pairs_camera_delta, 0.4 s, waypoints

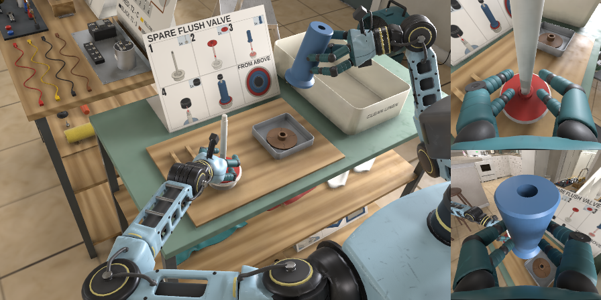R 206 -216 953, -93 16 32, 12 -70 70, 47, tips 19 -31 130, 19 33 131, -19 28 130, -19 -26 130. L -6 29 1090, 35 -16 92, 90 32 -28, 38, tips 19 27 131, 19 -27 131, -19 -27 131, -19 27 131. Base. Camera 1676, 3 -70 -71

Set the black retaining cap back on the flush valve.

R: position x=-153 y=+57 z=-31 rotation rx=-0.2 ry=+3.9 rz=-8.9 grip=-15 thumb thumb_x=+0 thumb_y=+27 thumb_z=-10 index index_x=-2 index_y=-43 index_z=-20 middle middle_x=-2 middle_y=-35 middle_z=-15 ring ring_x=-2 ring_y=+34 ring_z=-15 | L: position x=-39 y=+24 z=-40 rotation rx=-17.1 ry=-8.4 rz=-10.4 grip=+5 thumb thumb_x=+0 thumb_y=+3 thumb_z=+0 index index_x=+0 index_y=-3 index_z=+0 middle middle_x=+0 middle_y=-3 middle_z=+0 ring ring_x=+0 ring_y=+3 ring_z=+0 | base forward=+0 left=+0 turn_left=+0.0
